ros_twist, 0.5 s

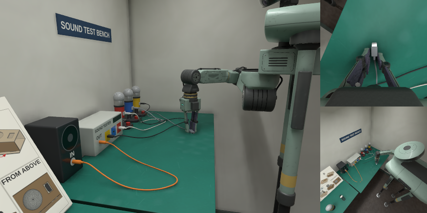R 512 -32 818, -1 -1 -100, 60 80 -1, 20. Base. Camera 169 897 1145, 47 -86 -22, -88 -48 -1

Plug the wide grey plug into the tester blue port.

twist: {linear: {x: 0.002, y: 0.004, z: -0.001}, angular: {x: 0.01, y: -0.01, z: 0.00}}
gripper: {position: 0.000}
cmd_vel: {linear: {x: 0.000, y: 0.000}, angular: {z: 0.000}}
